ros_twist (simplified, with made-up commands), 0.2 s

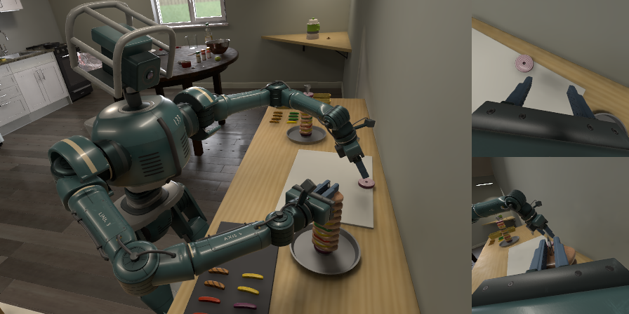R 546 169 229, 16 99 -2, 99 -16 0, 14. L 552 436 140, 39 24 -89, 53 -85 0, 70. Base. Camera 764 -464 704, -56 67 -50, 80 60 -9

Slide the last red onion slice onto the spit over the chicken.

right_twist: {linear: {x: -0.001, y: 0.003, z: -0.031}, angular: {x: 0.00, y: 0.00, z: 0.00}}
right_gripper: {position: 0.014}
left_twist: {linear: {x: 0.001, y: 0.178, z: -0.158}, angular: {x: 0.07, y: -0.09, z: 0.53}}
left_gripper: {position: 0.070}
cmd_vel: {linear: {x: 0.000, y: 0.000}, angular: {z: 0.00}}
